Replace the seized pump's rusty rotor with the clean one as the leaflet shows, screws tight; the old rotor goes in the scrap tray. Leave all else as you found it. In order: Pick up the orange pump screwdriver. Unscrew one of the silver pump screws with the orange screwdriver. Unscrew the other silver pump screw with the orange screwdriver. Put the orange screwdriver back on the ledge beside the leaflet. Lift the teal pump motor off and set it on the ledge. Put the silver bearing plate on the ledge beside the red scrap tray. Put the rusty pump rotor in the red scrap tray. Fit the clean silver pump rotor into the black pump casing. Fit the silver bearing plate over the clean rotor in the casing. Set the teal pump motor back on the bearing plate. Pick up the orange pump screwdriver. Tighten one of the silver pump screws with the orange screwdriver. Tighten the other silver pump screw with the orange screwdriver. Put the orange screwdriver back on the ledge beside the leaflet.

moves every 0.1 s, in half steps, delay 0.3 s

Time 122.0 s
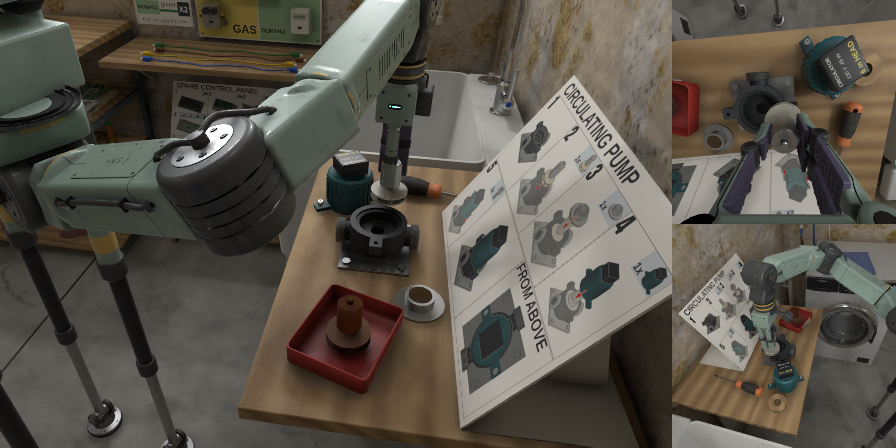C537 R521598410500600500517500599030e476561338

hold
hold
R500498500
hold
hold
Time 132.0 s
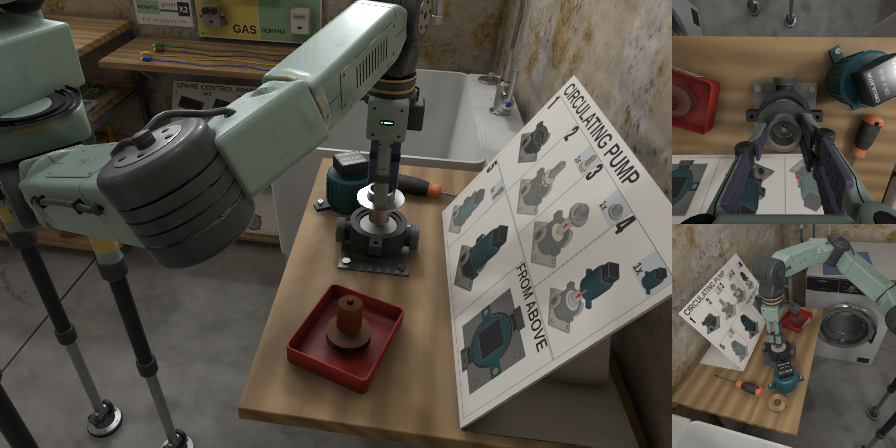C537 R519602407500600500514500599040e470558333

R498532499
R498522499
R500512500
hold
hold
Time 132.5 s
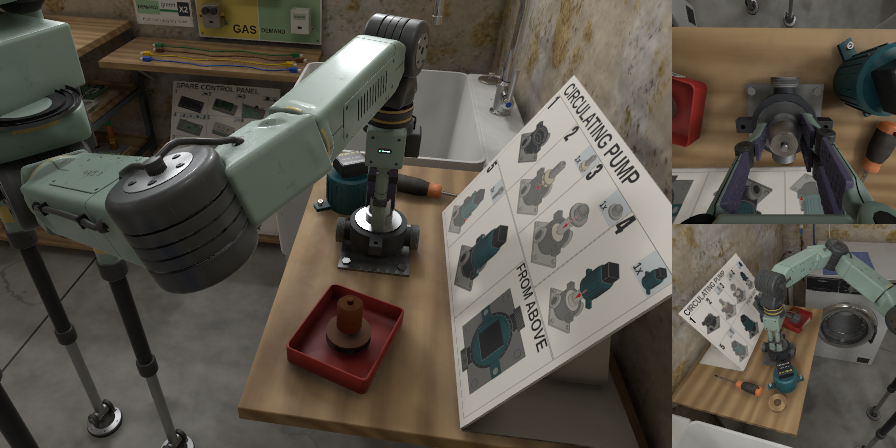C537 R519610407500600500514500599040e471562331

hold
R499504502
hold
R497504500
R498504499
R500504497
hold
R502504497
R503504500
hold
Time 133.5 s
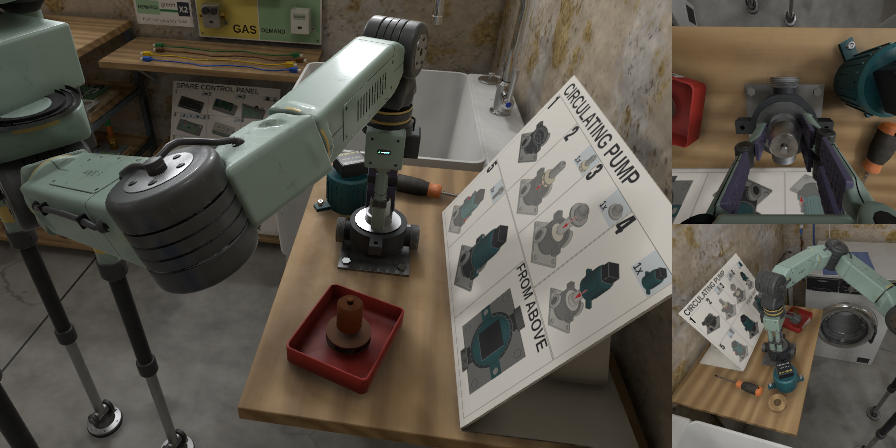C537 R519610407500600500514500599040e471562331

R500504503
hold
R498504503
R499504502
R500504500
hold
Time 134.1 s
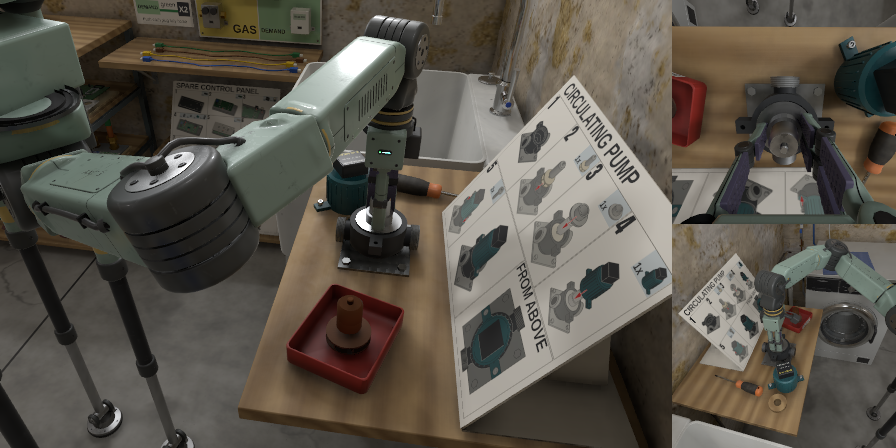C537 R519610407500600499514501599040e471562332

R501504498
hold
hold
R500502500497500500514
hold
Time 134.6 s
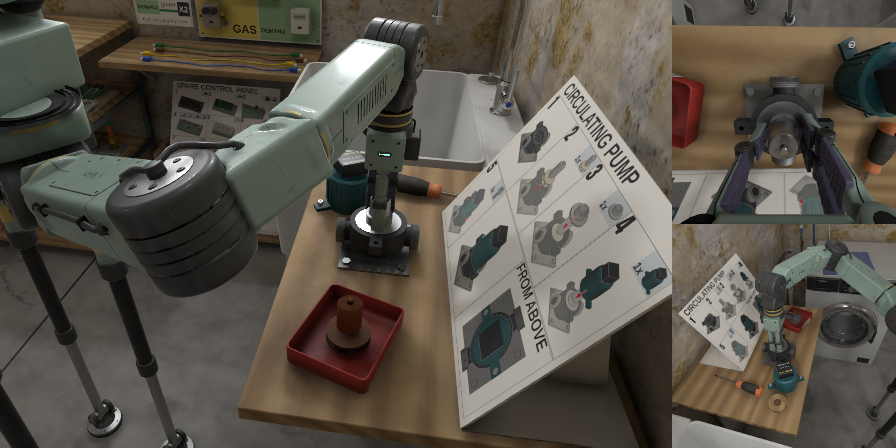C537 R519611407500600501514499599040e471562331

R500502500
R500500500500500500500
hold
hold
R500488500
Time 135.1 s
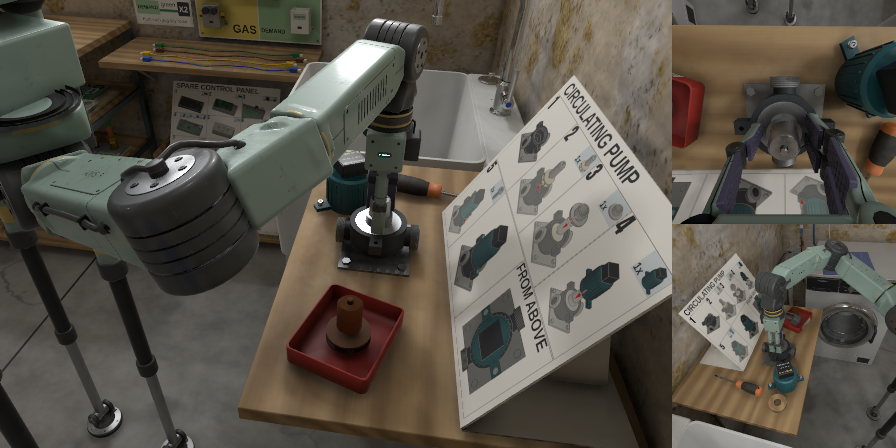C537 R519611407500600500513500599054e471562331

R500464500
R500444500
R500432500e491462511
R495440509500512500500
R490458528500534500500
R484482549500554500514
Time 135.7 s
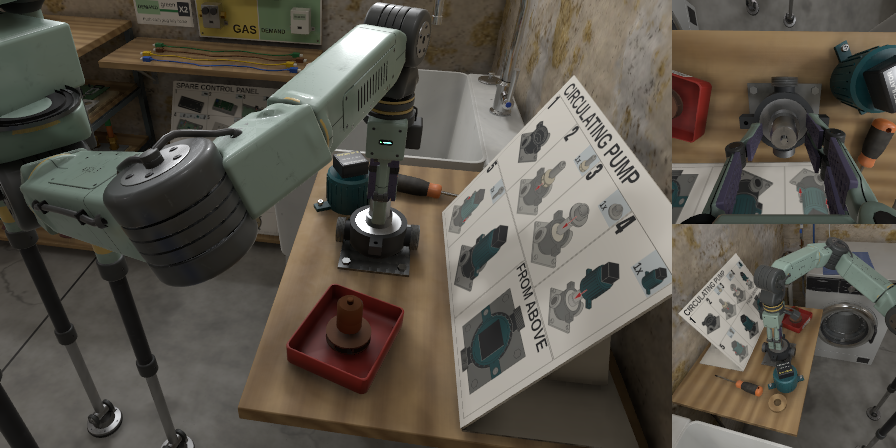C537 R519603407500600500513500599054e470557333

R479504565500566500500e525492536
R474510574500570500500e533502542
R472500583500570500500e539504551
R471480584500570500500e531488560
R471464582502570501500e530490562
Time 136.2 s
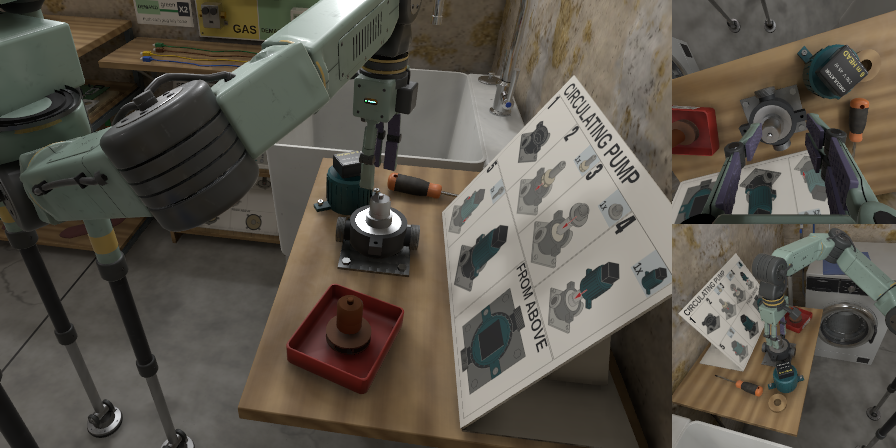C537 R515597418500600500551500586062e473552341

R477472564502558501500e520490549
R486498543500542500500e514494531
R493514522500524500500e504496514
R497512508
hold
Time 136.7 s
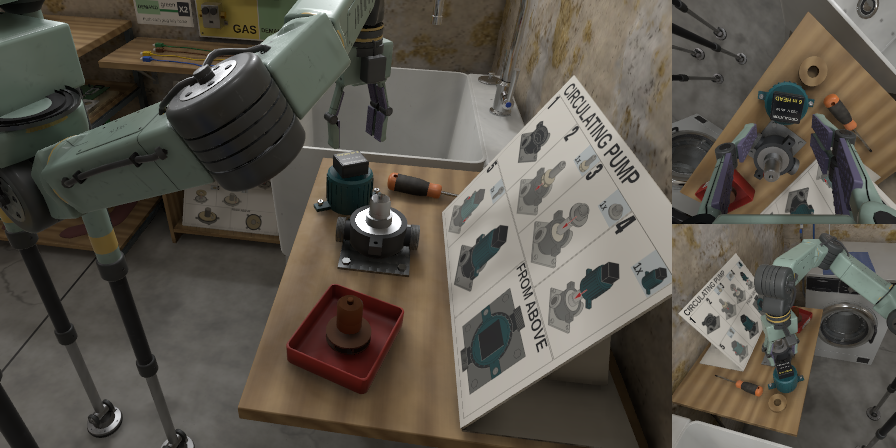C537 R509592437500600500590500544068e480549354

hold
hold
hold
hold
hold
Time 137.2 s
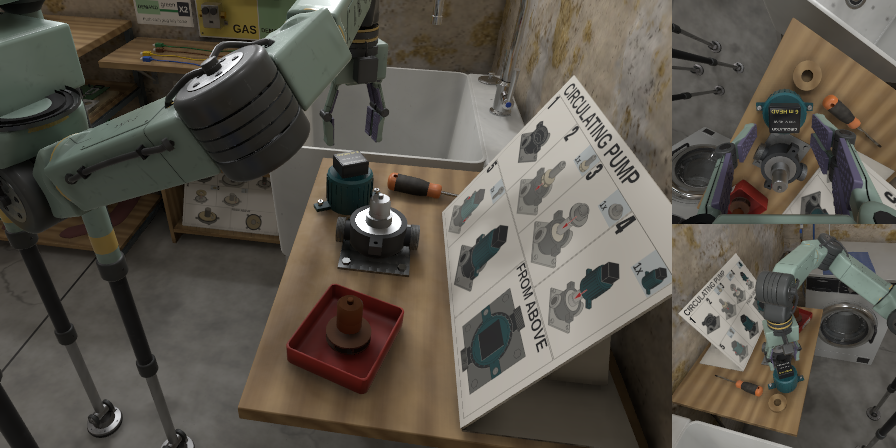C537 R508594439500600500593500538068e480549355

R502526501500502500496
R502548501
R502554501
R500544500
R500530500
R500518500
R500508500
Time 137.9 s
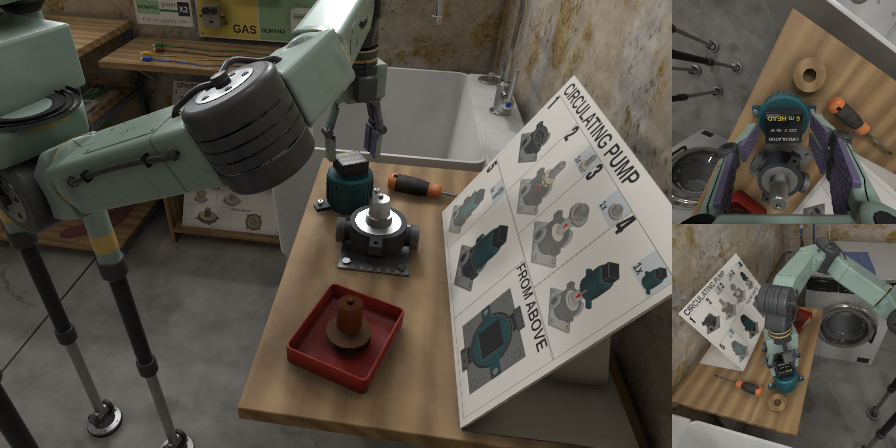C537 R508604439500600500593501537064e482553353

hold
hold
R500500500500500500473
hold
hold
hold
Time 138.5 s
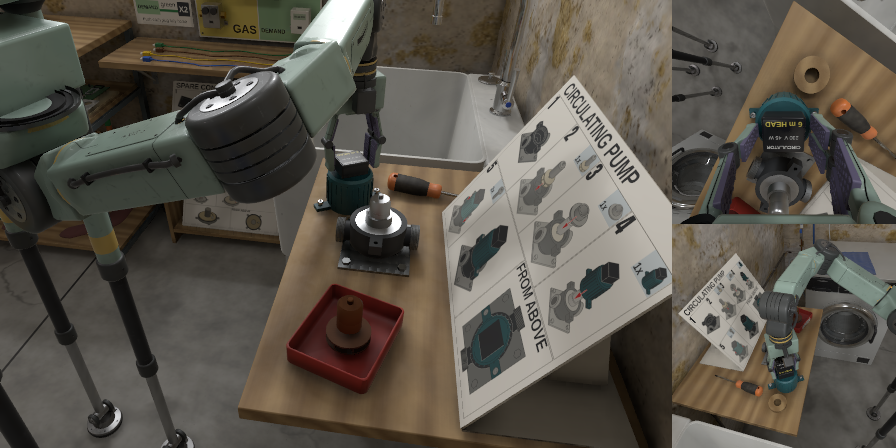C537 R508606439500600500593500537064e482554353

hold
hold
hold
hold
hold
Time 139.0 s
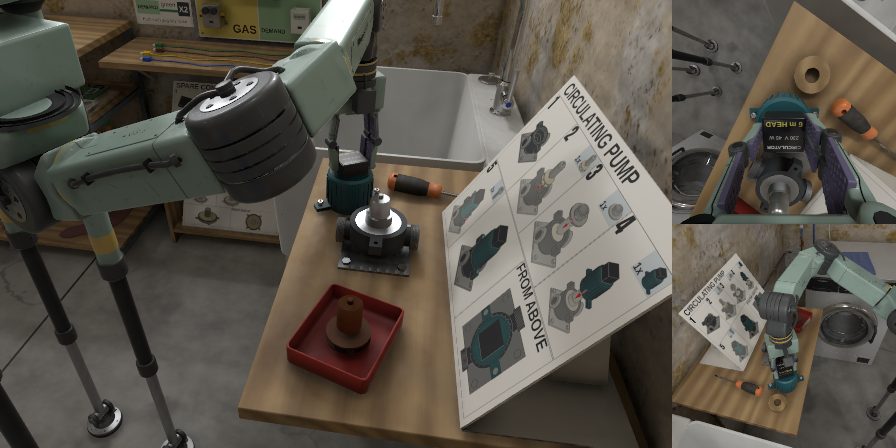C537 R508606439499600500593501537050e482554353

hold
R500492500
R501478498501498498500
R507446488501484498500
R513414474500466500500
R519396457500446500500
R523400442500430500500
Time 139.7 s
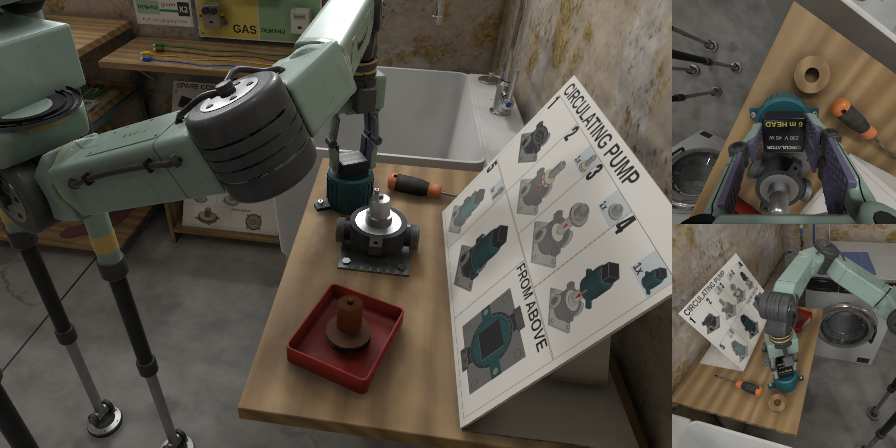C537 R509602438500600500591500541050e481553353

R523414429500422500500
R522426418500420500500
R524446412500424500500e477504459
R526472413500432500500e469496455
R522496431498450499500e468494460
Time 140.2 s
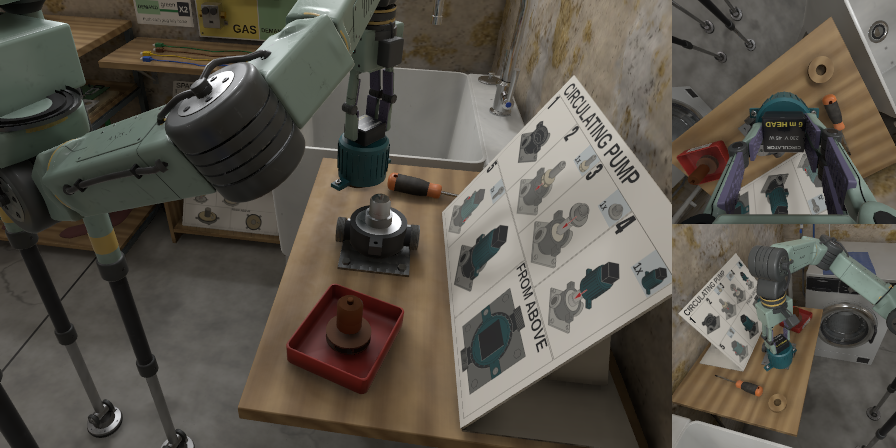C537 R514581425500600500557500582050e478553347

R515510453498466499500e472492468
R505508481498484499500e482492484
R501500493e492494494
Re497494500
R500494500500500500500
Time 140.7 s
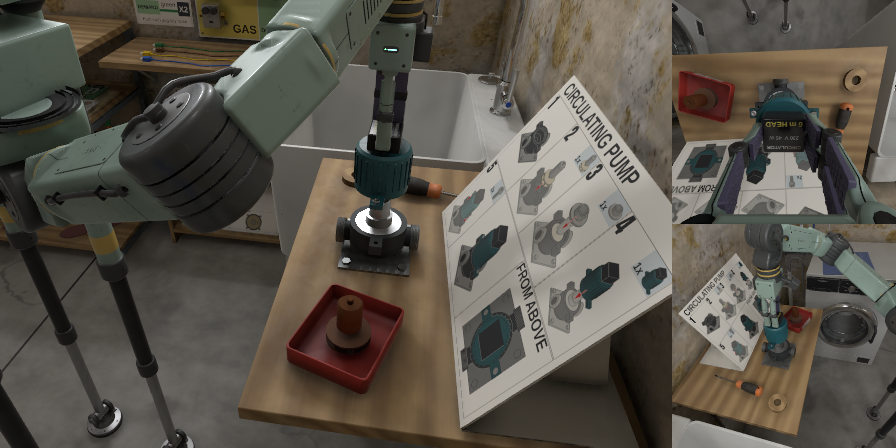C537 R519578407500600500514500599050e471552338

hold
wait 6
R497494500
hold
hold
hold
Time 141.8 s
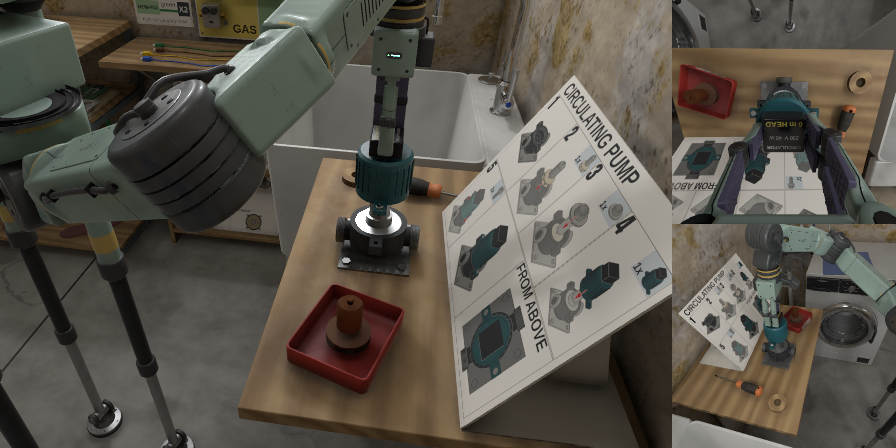C537 R519578407500600500514500599050e471551338

R498498499
R498502499
R500510500
R500518500
R498522499
R498522499
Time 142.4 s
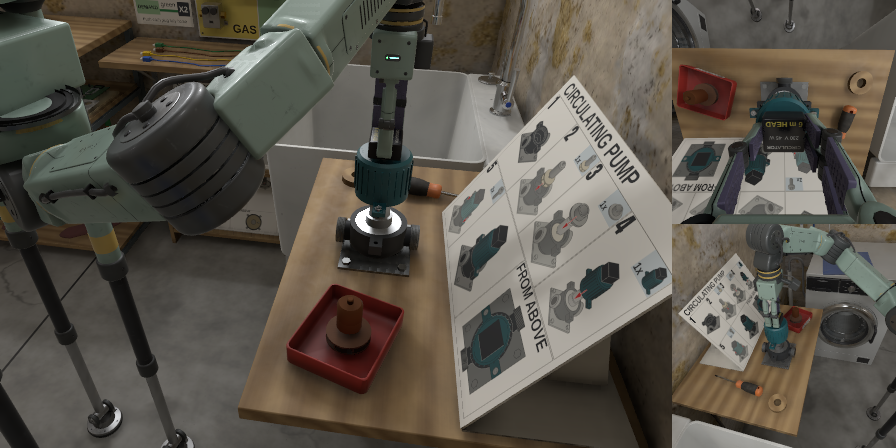C537 R519580407500600500514500599050e471552338

R499522502
R499522502
R500516500
R500508500
R500502500
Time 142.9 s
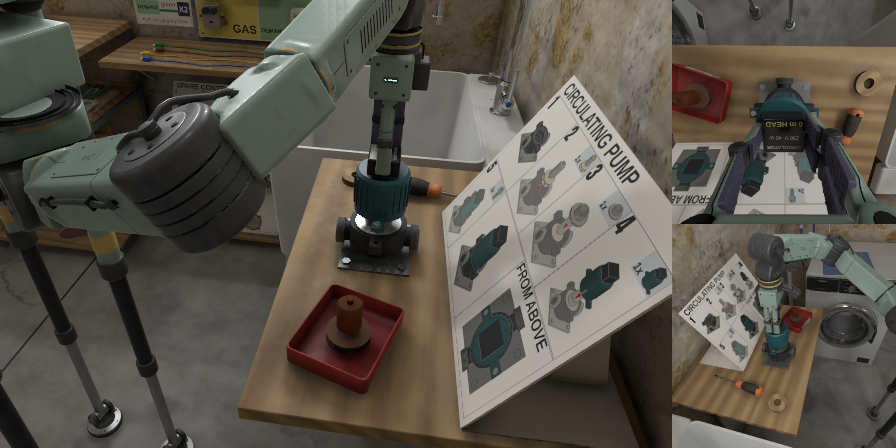C537 R519587407500600500514500599050e472556336

hold
hold
hold
R497502500
R497510500
R498512499
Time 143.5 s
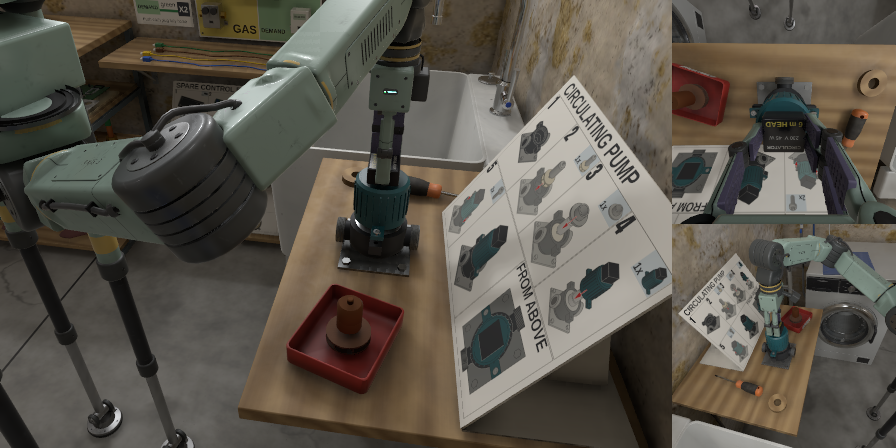C537 R519589407500600500514500599050e472557335

R500508500
R500502500
hold
hold
R500502500503500500514
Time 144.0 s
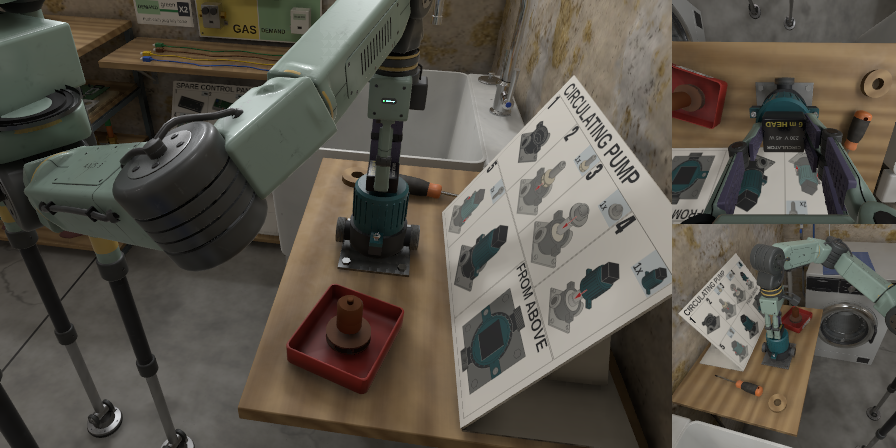C537 R519593407500600499513501599050e472558335

hold
hold
R500500500500500500500
hold
hold
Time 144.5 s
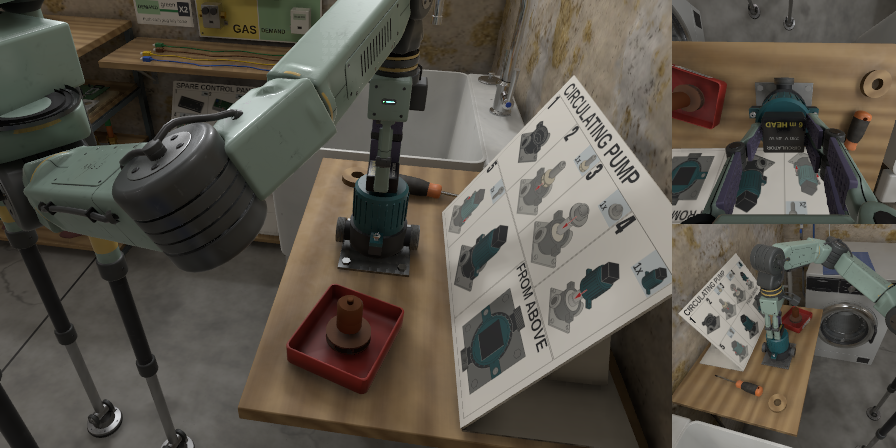C537 R519593407500600501513499599064e472559334

R500488500
R500466500
R502454520500502497500
R509458553497504490500
R515478584497506485490
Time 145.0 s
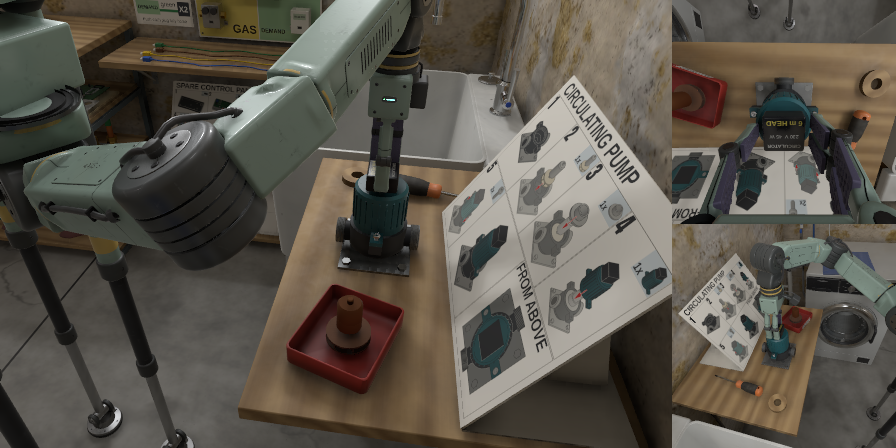C537 R519588407500600500514500599064e472557335

R520500597496508479500
R521526593494512472500
R520548587493514467500
R520560585495514465500e535514556
R516560586494512469500e540524565
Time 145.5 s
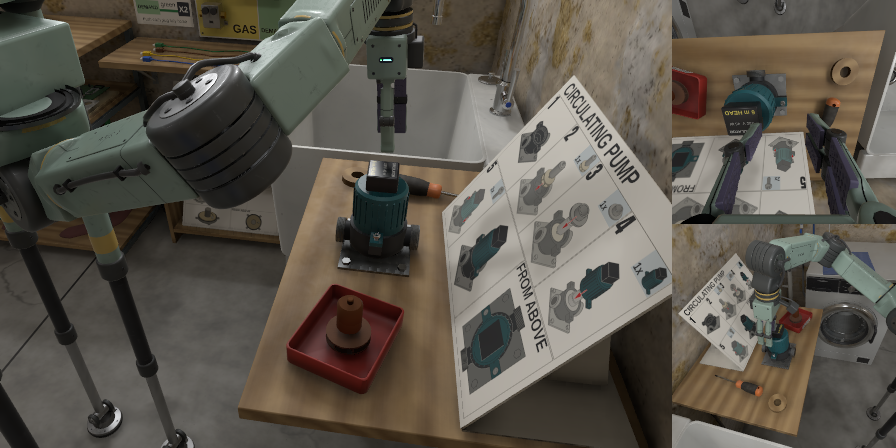C537 R523586426514599496520501598054e478550349

R517558585494508475500
R519560579495506481500
R521560560498506486500
R521554532
R516538512501500496500
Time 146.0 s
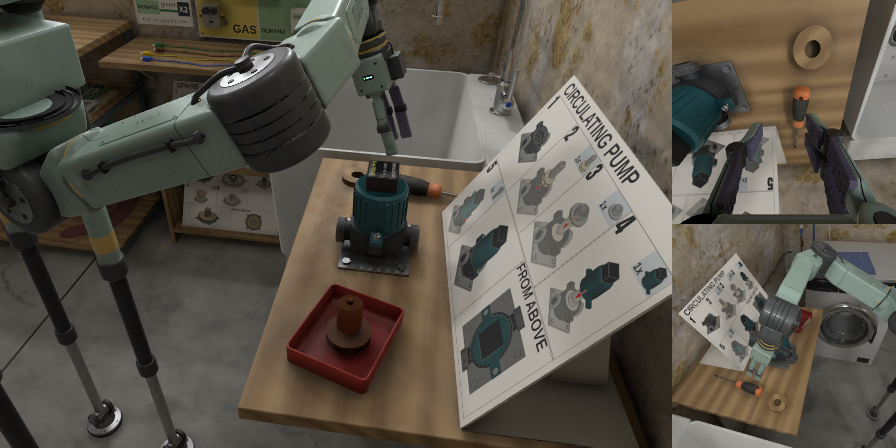C537 R528601448537592488529501596054e486552367

R507518501
hold
hold
hold
hold
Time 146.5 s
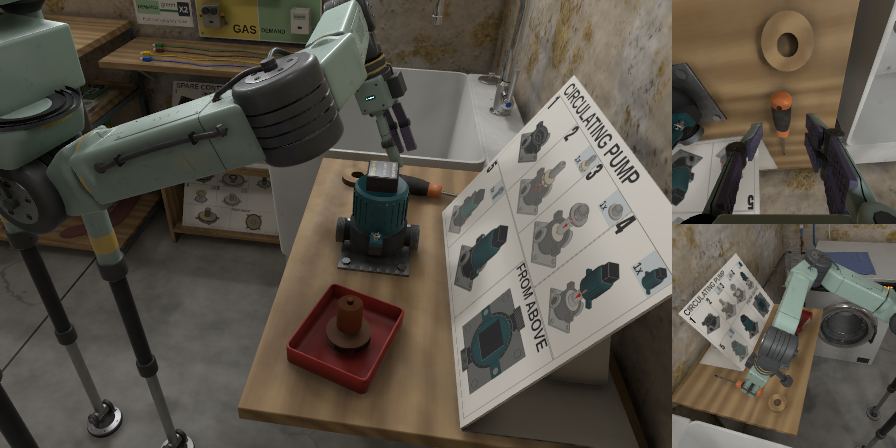C537 R531609452540591487531500595054e489555371

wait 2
R511526493500498500496
R520550488500494500500
R524558486
R520546491500496500500
R515534494
R511524496
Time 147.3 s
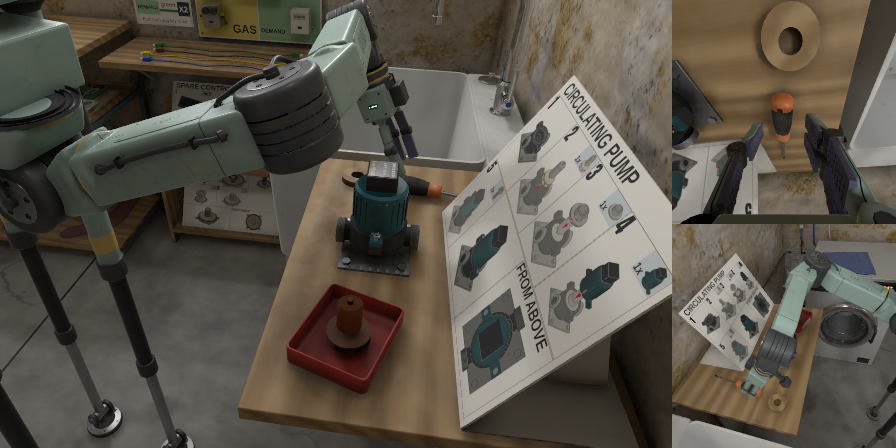C537 R533616450540591488528500596050e490559369

R507512498
hold
hold
R499500502500500500476
hold
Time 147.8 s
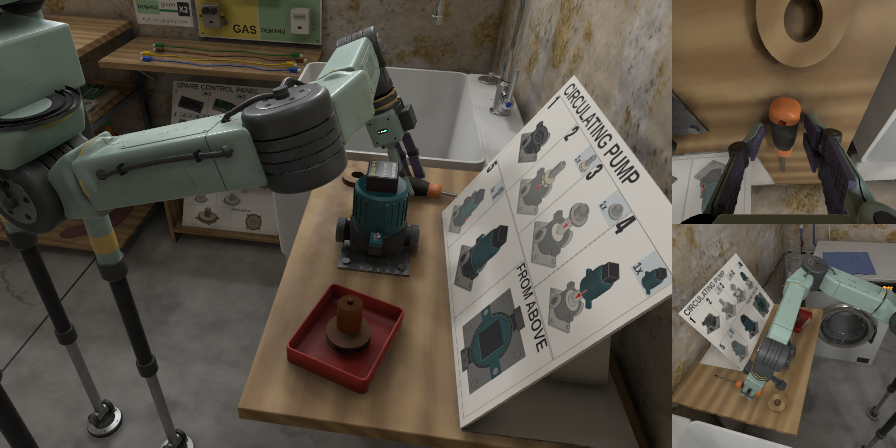C537 R537622449541591488527500596050e490562368

hold
hold
hold
hold
hold
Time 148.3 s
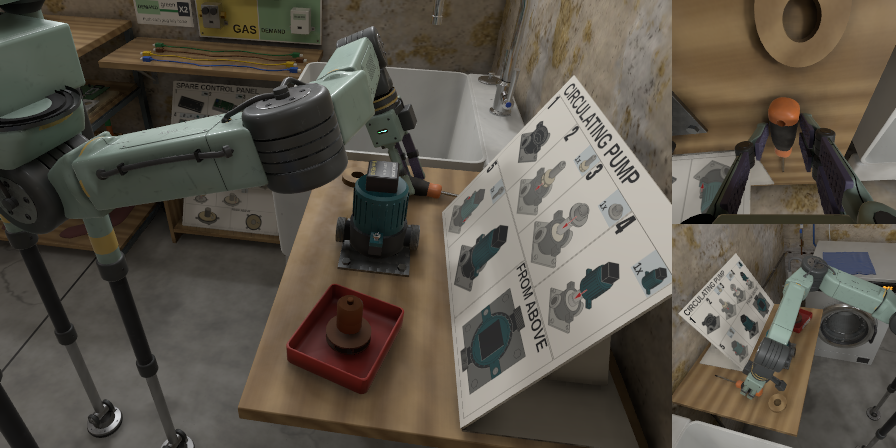C537 R536622449541591488527500596033e490562369

hold
R496472515502512504500
R491446531504526511500
R483442550508544519500
R480462558513558523500
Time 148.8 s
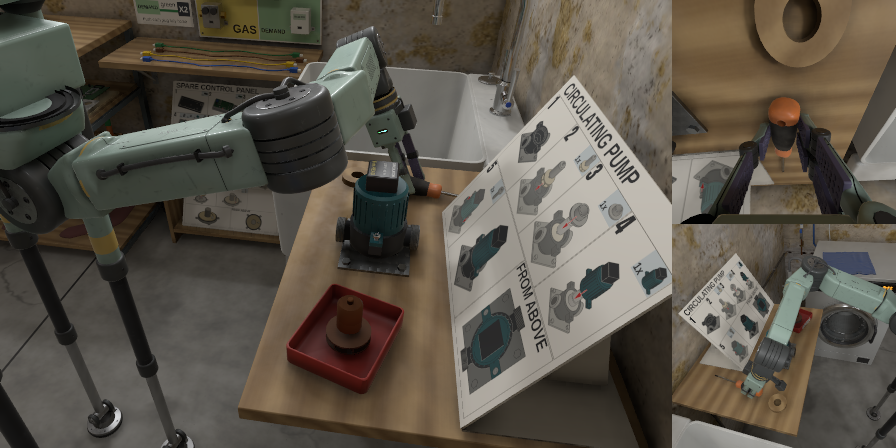C537 R536622449540591488528500596033e491561370

R479472555515564522500
R482470542518566522500
R485462519522566520500
R493456499525566517500
R500454484526566513500
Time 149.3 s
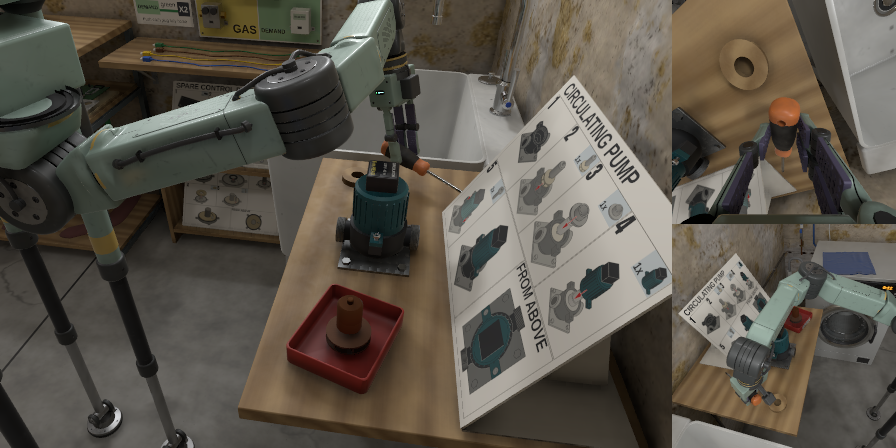C537 R532611462516598485568500573033e492560387

R506454477527566511500
R511458473529566508500
R515466471529564505500
R512486472524552501500
R510504472517538501500
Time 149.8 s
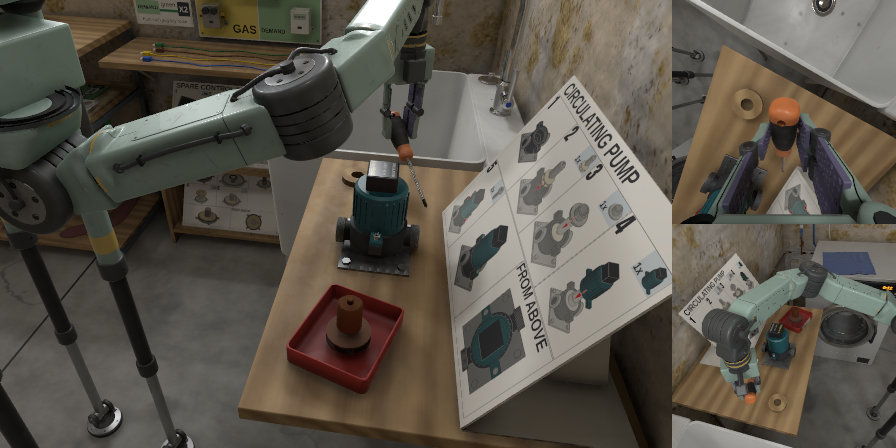C537 R532598460499600508599500516033e491559377

R506510482508520499500e497516465
R503504492503508500500
hold
hold
hold
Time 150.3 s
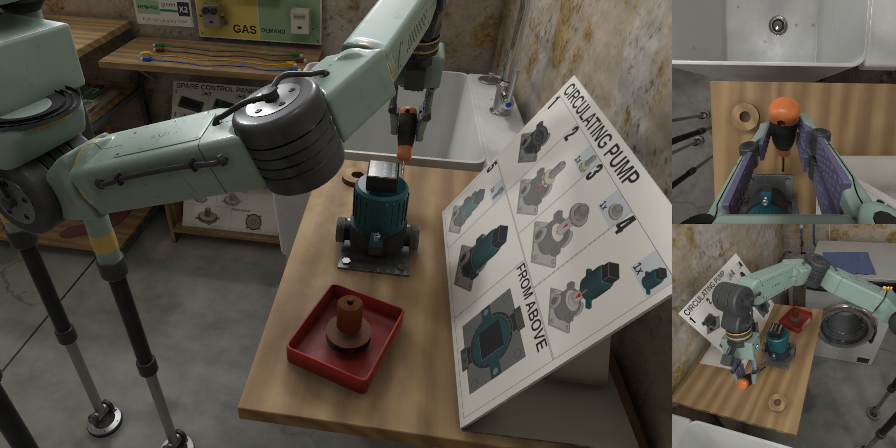C537 R534598454503598521599500486033e489561365

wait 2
R501508496
R502516488
R501514483
R499502479
R497486475494498501500
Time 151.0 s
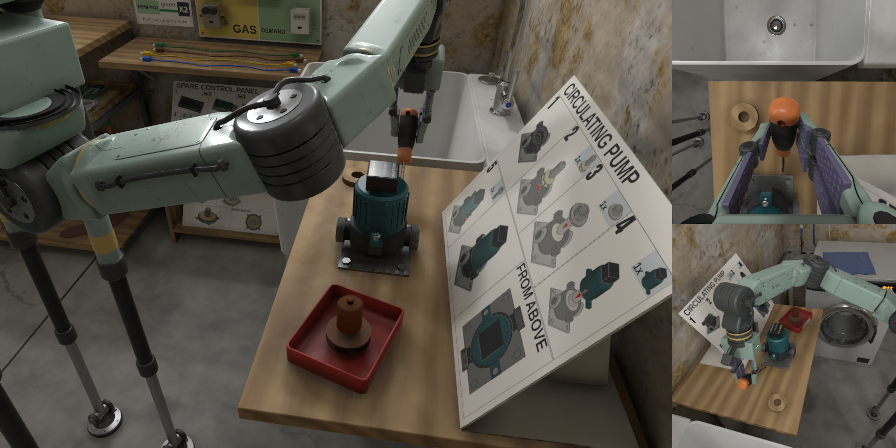C537 R534599453503598521599500486033e489562364

R495474471489498501500
R494468462486500502500
R494468459486500502500
R493470454488500503500
R493472451488500503500
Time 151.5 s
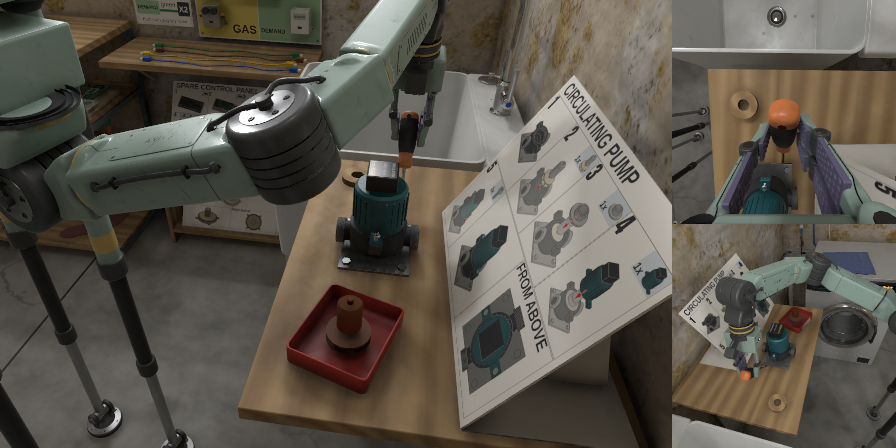C537 R533594446502599515599500487032e488559362

R493478451488500503500
R493482451486500502500
R493486448485500503500
R492490445486500502500
R494494444489500501500
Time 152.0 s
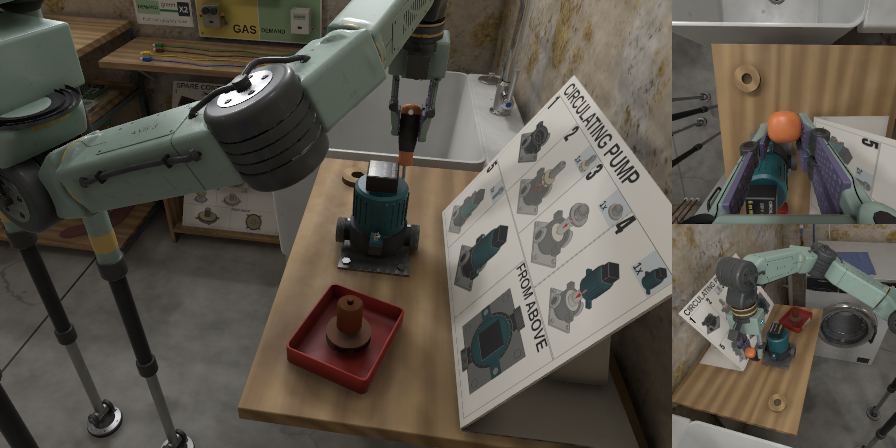C537 R531588434501600506599500487032e484554358

R493500448
R496502463
hold
hold
hold
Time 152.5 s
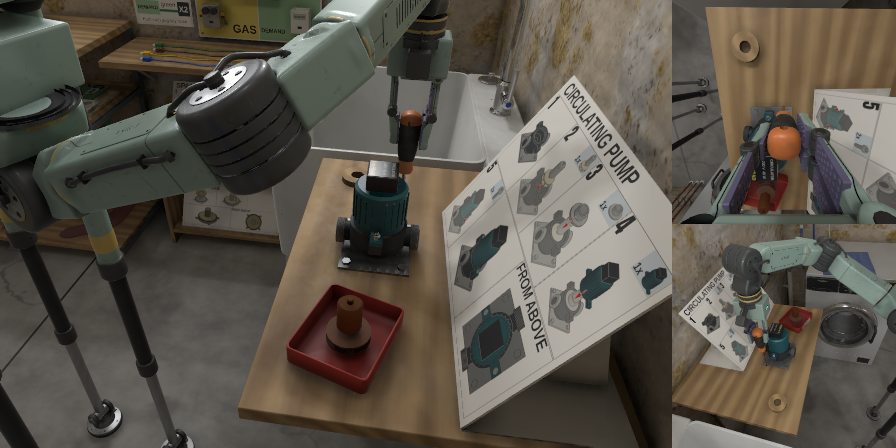C537 R529586422500600500599500487032e480552351

R500482503
R501464506500494500490
R499460507500462500500
R501468506500428500500
R511476499500404500500
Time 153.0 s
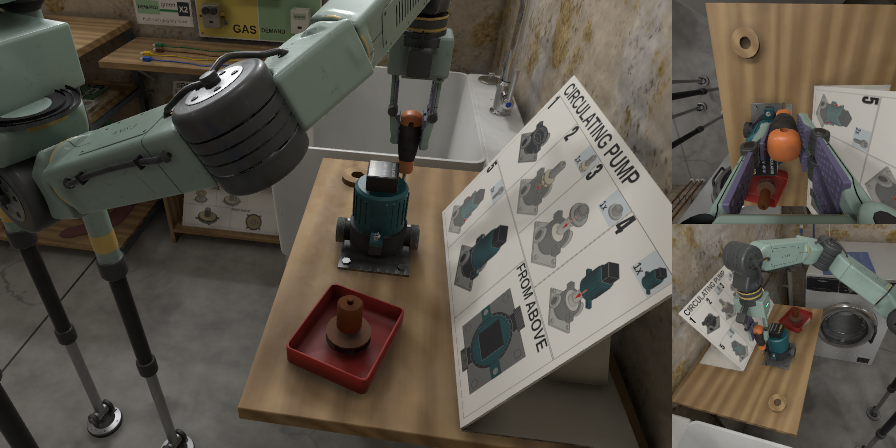C537 R529583422500600500599500488031e480550353

R518476494500398500500
R513466490500392500500
R499454489500394500500e498486512
R471452492500396500500e484472495
R448460497500406500500e475470483
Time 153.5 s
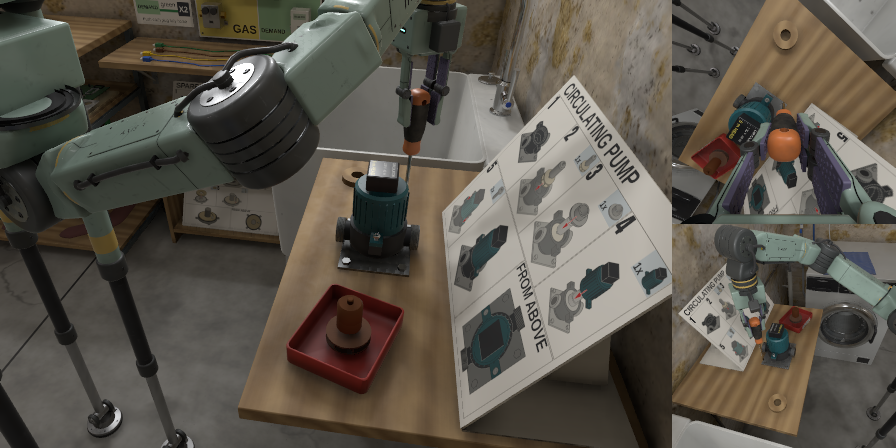C537 R532575422500600500578500562031e483552357

R444480499500426500500e482484478
R457496499499450502500e489498481
R480504499499476502500
hold
hold
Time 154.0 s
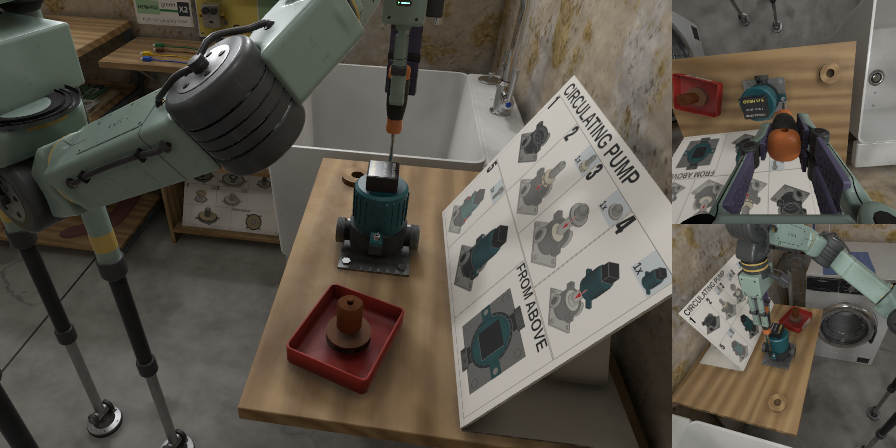C537 R521567421500600500514500599031e478547353

R499500502
hold
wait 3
R503504500
R503510500
R502514501
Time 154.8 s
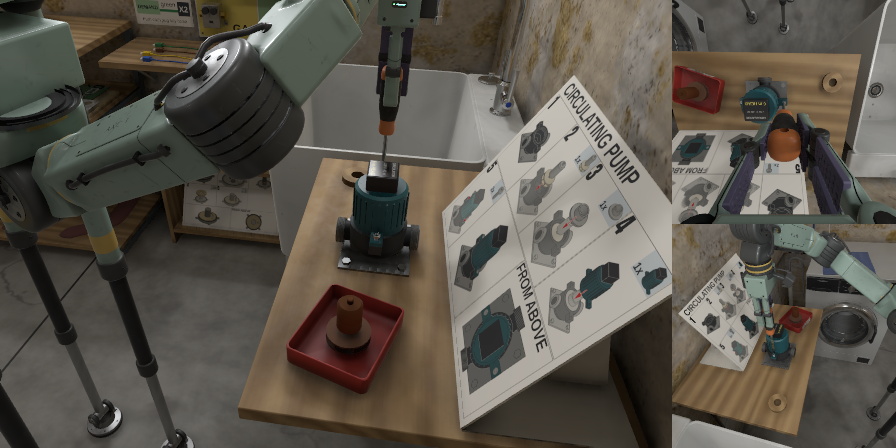C537 R521567421500600500513500599031e479548353

R500512500
R500508500
R500506500502500501500
hold
hold
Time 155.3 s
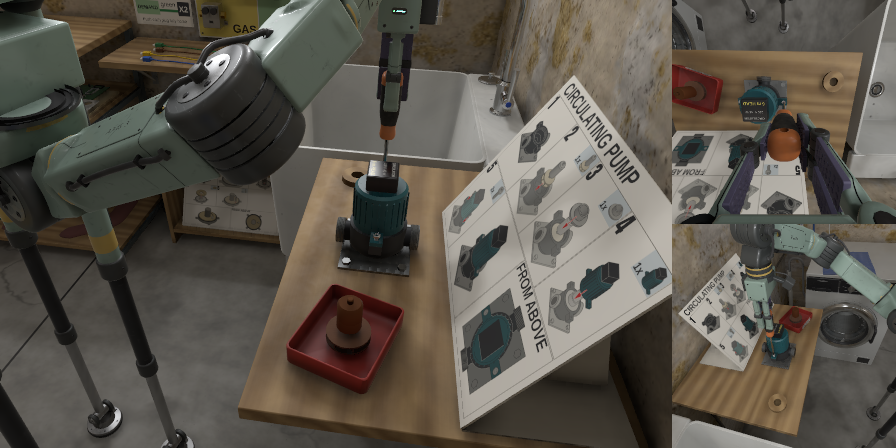C537 R521569421501600500513500599031e479549352

R500506500502546501500
R501506498502594501500
R501506498502618501500
R501506498500620500500
R500506500500620500500e482478496
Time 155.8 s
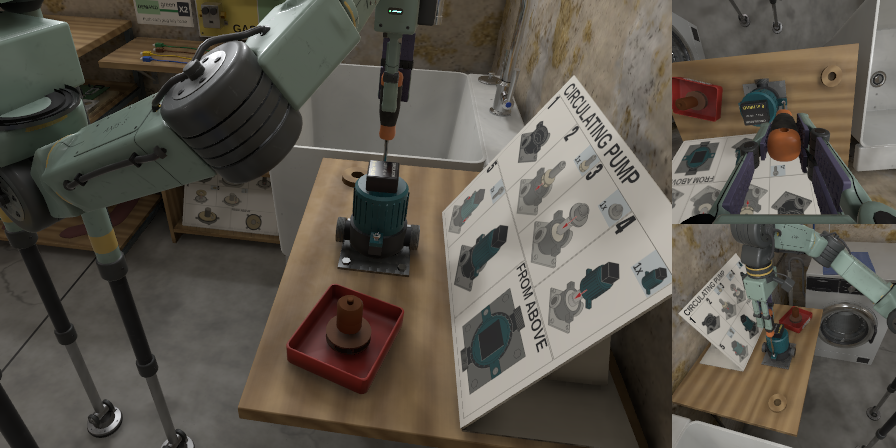C537 R521569421501600500543500590031e477546352

R498506499500620500500e488486498
R498506499502622501500e497498498
R500506500502622501500e500500497
R500506500500618503500e501502498
R499506502500620503500e503504500
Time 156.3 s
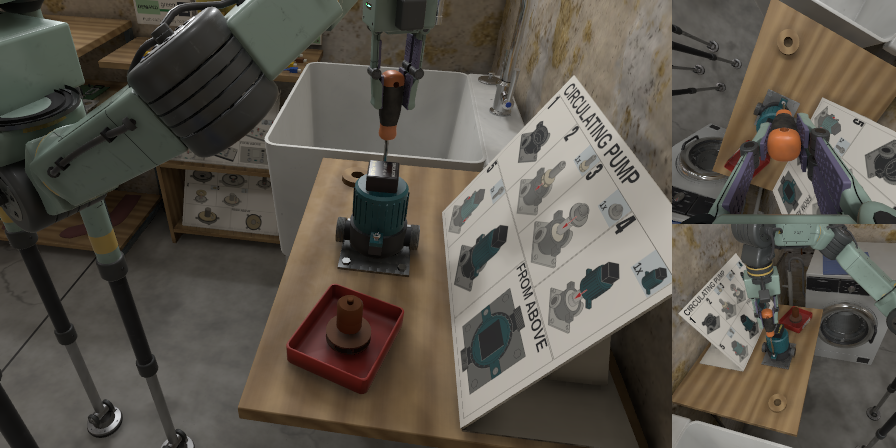C537 R521569420501600500600499496031e473541351

R499506502500620500500e498500499
R499506502500620500500e501504498
R499506502502622501500e504508498
R502506501502620501500e503504500
R502506501502620501500e504506498
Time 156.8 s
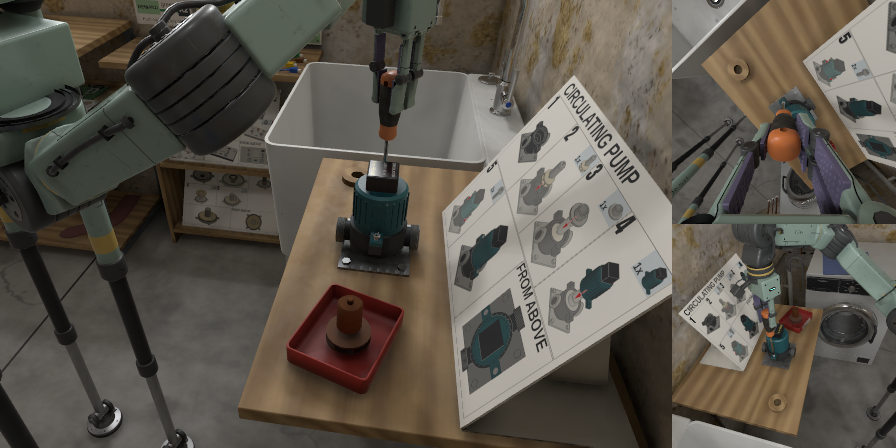C537 R520570421501600500545499411031e473541351

R500506503502622501500e498500499
R500506503500620500500e501504498
R502506501500620500500e501502498
R503506500502622501500e502504497
R503506500502622501500e500504497
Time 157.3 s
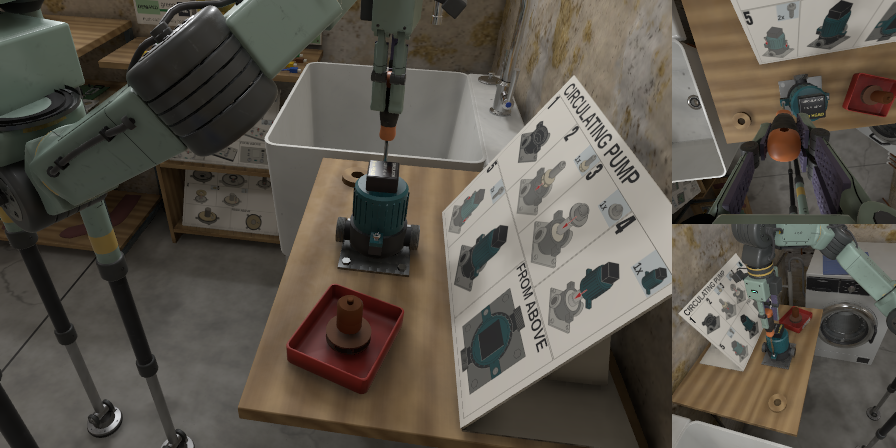C537 R520570421500600500453500412031e473541351

R502506501500622500500e497498498
R502506501500614500500
R501506498500574500500
hold
hold
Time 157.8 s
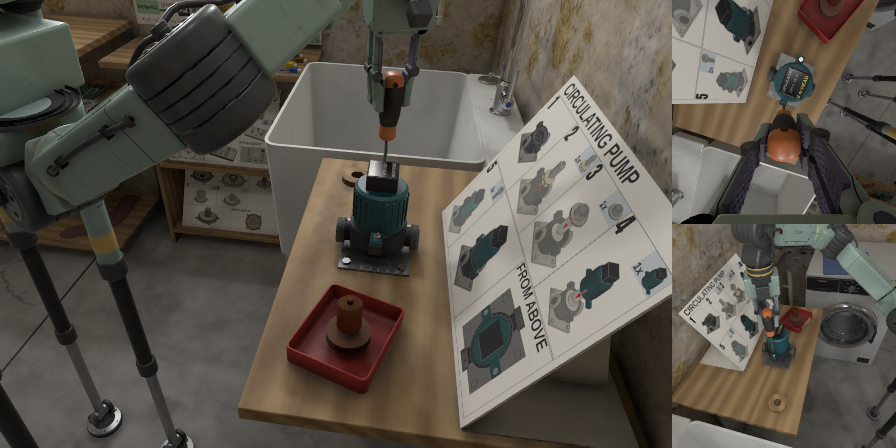C537 R521570421500600500400500497031e472539351

hold
R500498500
R500492500500492500500
R500490500500452500500
R500494500500410500500e524534501
R500500500500384500500
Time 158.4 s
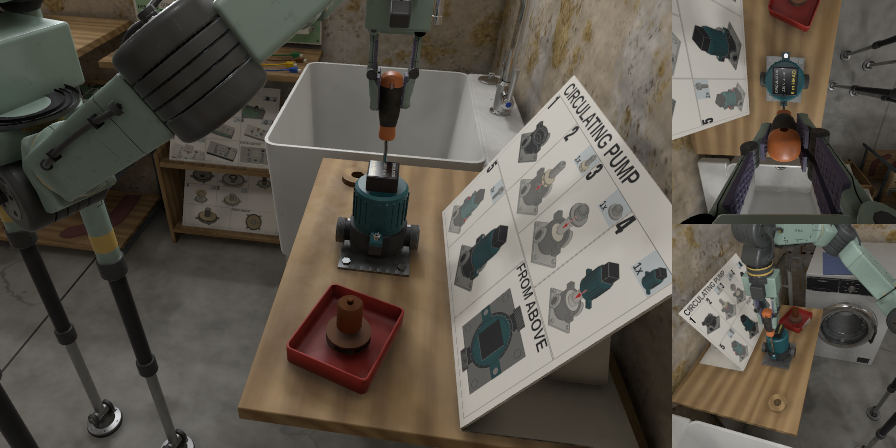C537 R521569421500600500400500509031e471538351

R500500500500382500500
R500498500500380500500
R500500500500378500500
R500502500500380500500e512516502
R500500500500378500500e503504500
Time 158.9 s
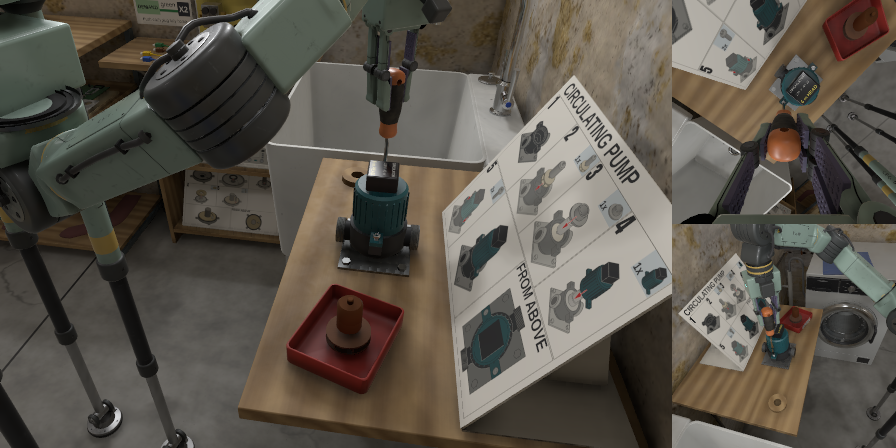C537 R521568421500600500436500423031e477547352

R500498500501378498500e498498499
R500500500501380498500e498500499
R501500498500380500500e498498499
R500498500500378500500e500498500
R500500500500380500500e500500500
